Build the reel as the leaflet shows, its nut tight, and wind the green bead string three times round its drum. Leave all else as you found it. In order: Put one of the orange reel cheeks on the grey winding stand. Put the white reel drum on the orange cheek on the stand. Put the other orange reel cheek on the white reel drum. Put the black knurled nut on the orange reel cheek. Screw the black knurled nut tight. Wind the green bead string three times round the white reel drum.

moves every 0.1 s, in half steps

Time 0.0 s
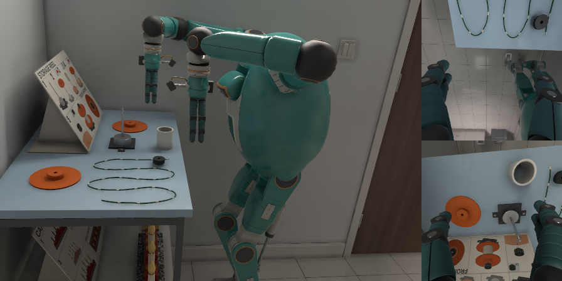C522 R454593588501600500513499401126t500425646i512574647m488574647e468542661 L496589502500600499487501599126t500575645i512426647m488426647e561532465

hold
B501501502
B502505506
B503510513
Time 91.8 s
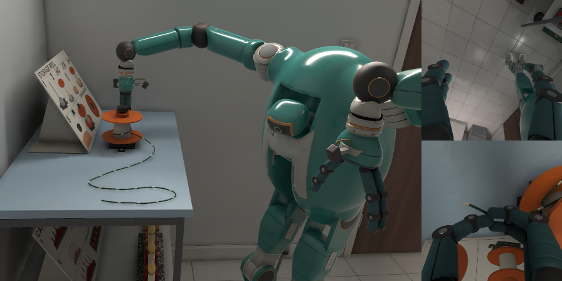C522 R426619600501600500514500401000t500494629i512502630m488502630e492544629 L573588411500600499447501585126t500575645i512426647m488426647e647531405

R409498463
R422498444
R435498429m500487492
R453498416
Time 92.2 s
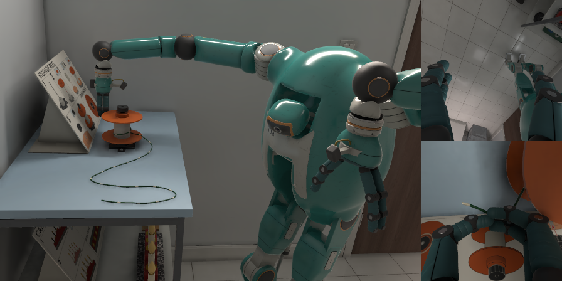C522 R409618588501600500514500401000t500494629i512502630m488502630e480553609 L573588411500600499447501585126t500575645i512426647m488426647e647531405

R469498407
R484498403
R495500400e486498438
R507500401e491496447
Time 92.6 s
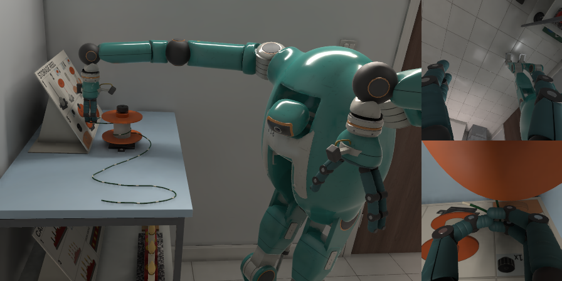C522 R405618567501600500514500401000t500494629i512502630m488502630e475554592 L573588411500600499447501585126t500575645i512426647m488426647e647532405

R510498401e493498450
R512492404e495498449
R515492407
R527482413
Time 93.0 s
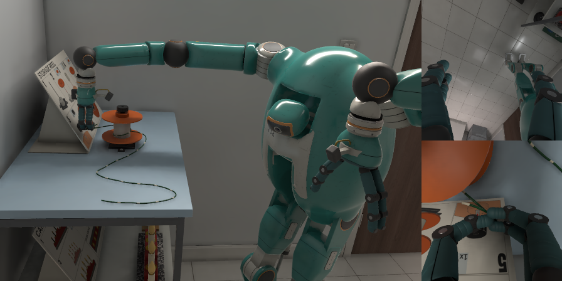C522 R408617550500600501514501401000t500494629i512502630m488502630e474554581 L573588411500600499447501585126t500575645i512426647m488426647e647531405

R543482415
R552482420t500516488i500489492
R557482419
R557484419i500489492e499486490
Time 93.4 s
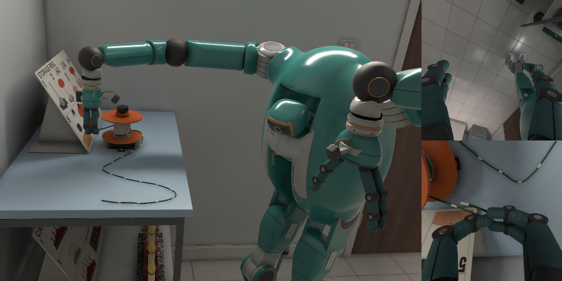C522 R418614532500600502513502401000t500493630i512501630m488501631e474553580 L573588411500600499447501585126t500575645i512426647m488426647e647532405

R554484419i500489492e500486482
R554486421m500487491
R553486424i500489492
R550492433
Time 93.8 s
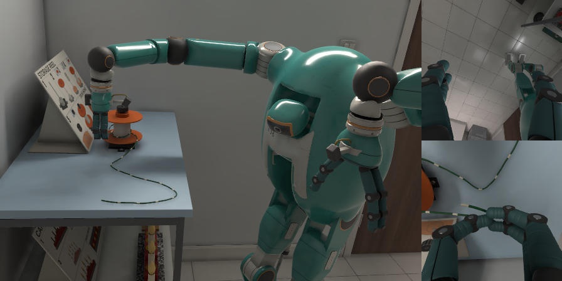C522 R430611516500600500513500401000t500493630i512501630m488501631e474551576 L573588411500600499447501585126t500575645i512426647m488426647e647531405

R548494442t500517487
R546494444
R547492438498498501500
R547492432
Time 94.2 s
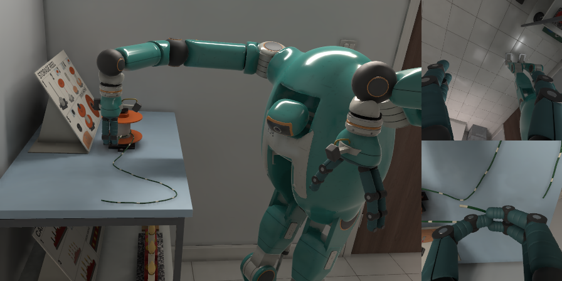C522 R439610505500600501513501401000t500493630i512500630m488501631e474551570 L573588411500600499447501585126t500575645i512426647m488426647e647531405

R550492430i500489492e506492458
R551492431
R548492434m500487490
R548496434
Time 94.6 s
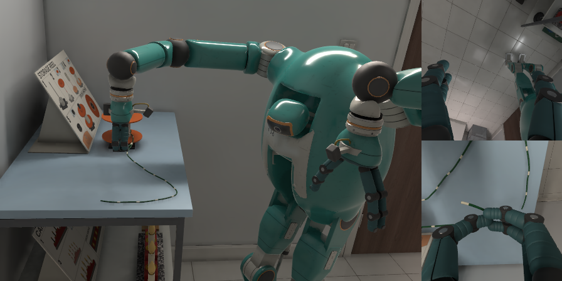C522 R449609493500600501513501401000t500493630i512497629m488501631e475550562 L573588411500600499447501585126t500575645i512426647m488426647e647531405

R548496437
R550494435
R550492435
R550494435
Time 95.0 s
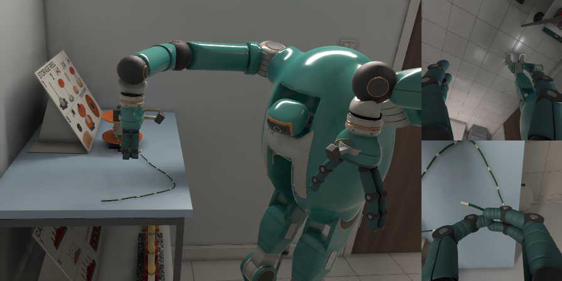C522 R458609482500600501513501401000t500493630i512497629m488501631e478551553 L573588411500600499447501585126t500575645i512426647m488426647e647532405

R550494433
R548494434e521492448
R547496438e522492449
R550496438e525496449
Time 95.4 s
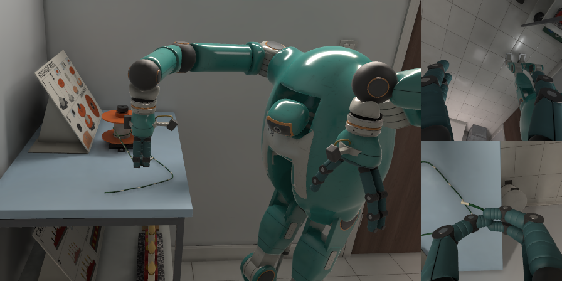C522 R467608470500600501513501401000t500493630i512497629m488501631e482550542 L573588411500600499447501585126t500575645i512426647m488426647e647532405

R552494441e527496452
R554494450
R552494462
R535498480
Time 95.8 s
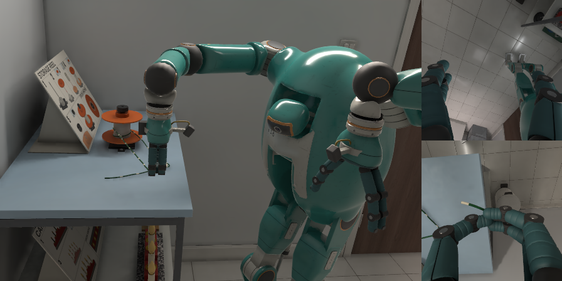C522 R476607461500600501513501401000t500494630i512497629m488501631e487549534 L573588411500600499447501585126t500575645i512426647m488426647e647532405

R513500494t500517487
hold
hold
hold
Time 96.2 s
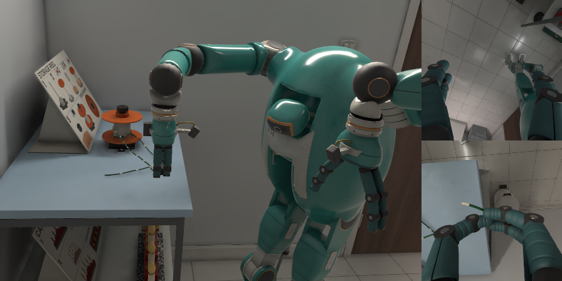C522 R480607459500600500514500401000t500495630i512497629m488503632e487549533 L573588411500600499447501585126t500575645i512426647m488426647e647532405

hold
hold
R500502500
hold
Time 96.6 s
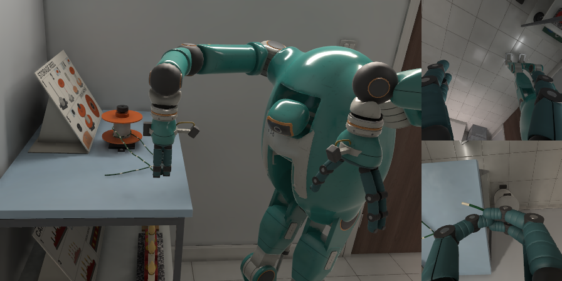C522 R479607459500600500514500401000t500495630i512497629m488503632e487549533 L573588411500600499447501585126t500575645i512426647m488426647e647532405

hold
hold
R518494524
R539488551
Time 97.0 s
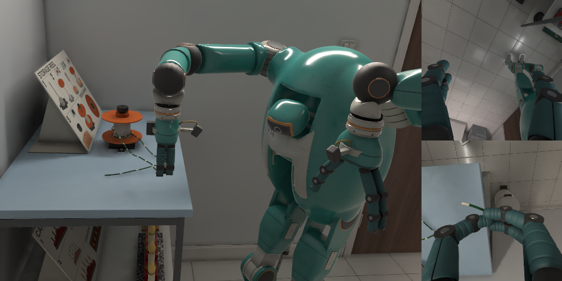C522 R482607462500600500514500401000t500495630i512497629m488503632e486549535 L573588411500600499447501585126t500575645i512426647m488426647e647532405

R541484578
R539482593499500498500e461488590
R533482601e464486595
R530480604i500492494e472486593
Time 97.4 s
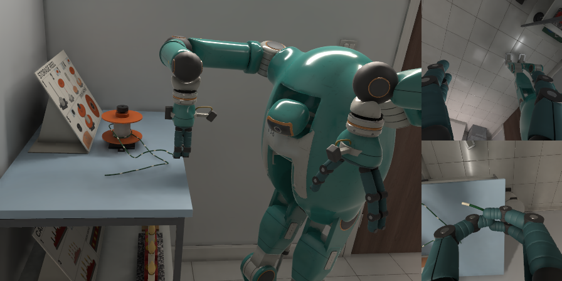C522 R490603482500600499514499401000t500495630i512497629m488503632e478547554 L573588411500600499447501585126t500575645i512426647m488426647e647531405

R527480607
R523476605
R517480607
R508478610
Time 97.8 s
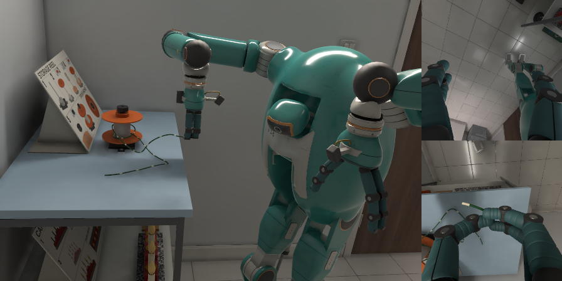C522 R495598505500600499514499401000t500495630i512496629m488503632e474545574 L573588411500600499447501585126t500575645i512426647m488426647e647531405

R500476609
R493474607
R490474607
R487472607
